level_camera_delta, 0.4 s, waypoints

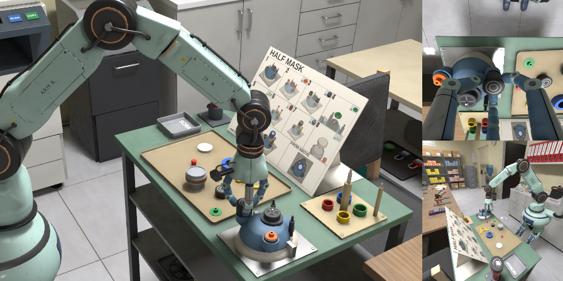R 103 801 1040, -1 100 0, -4 -1 100, 31, tips 0 -22 146, 22 13 146, -20 13 146. Base. Camera 896, 1 52 86, 100 -3 0

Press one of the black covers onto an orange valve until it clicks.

R500508500500500500485t500528484i464478472m533478475
